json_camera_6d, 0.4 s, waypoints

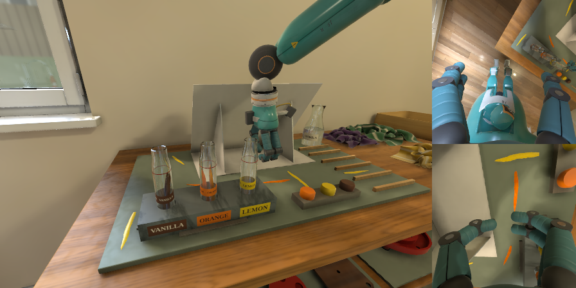R 129 32 485, 9 88 47, 22 44 -87, 21, tips 0 -20 130, 12 19 131, -12 18 131. L -222 -181 95, 0 93 36, 70 -26 67, 126, tips 0 75 145, 12 -74 147, -12 -74 147. Base. Head -46 21. Camera 294, 0 -93 -36
{"right": {"position": [0.129, 0.032, 0.485], "rotation": [0.970, -0.187, 0.155, 0.223, 0.439, -0.870], "gripper": 0.021, "thumb": [0.000, -0.020, 0.130], "index": [0.012, 0.019, 0.131], "middle": [-0.012, 0.018, 0.131]}, "left": {"position": [-0.222, -0.181, 0.095], "rotation": [-0.717, -0.256, 0.648, 0.697, -0.257, 0.669], "gripper": 0.126, "thumb": [0.000, 0.075, 0.145], "index": [0.012, -0.074, 0.147], "middle": [-0.012, -0.074, 0.147]}, "base": [0.000, 0.000, 0.000], "head": [-0.799, 0.368]}

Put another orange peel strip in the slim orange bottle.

{"right": {"position": [0.159, 0.070, 0.482], "rotation": [0.988, -0.066, 0.141, 0.155, 0.349, -0.924], "gripper": 0.022, "thumb": [0.000, -0.020, 0.130], "index": [0.012, 0.018, 0.131], "middle": [-0.012, 0.018, 0.131]}, "left": {"position": [-0.222, -0.181, 0.095], "rotation": [-0.717, -0.256, 0.648, 0.697, -0.257, 0.670], "gripper": 0.126, "thumb": [0.000, 0.075, 0.145], "index": [0.012, -0.074, 0.147], "middle": [-0.012, -0.074, 0.147]}, "base": [0.000, 0.000, 0.000], "head": [-0.797, 0.366]}
